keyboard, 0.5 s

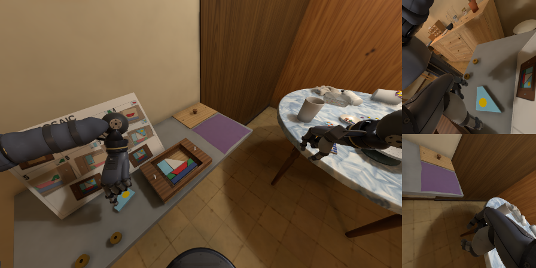R 356 350 285, 0 100 0, -1 0 100, 15, tips 15 26 124, 15 68 125, 7 44 74, -10 40 66, -21 39 59. L -276 453 217, 1 100 -3, -4 3 100, 62, tips 15 5 124, 15 -99 125, 6 -44 74, -10 -40 66, -21 -39 60. Base. Camera 523, 0 68 73, 100 0 0

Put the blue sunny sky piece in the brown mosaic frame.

R> x1 L> a14 f26 s12 i1 e13 x1
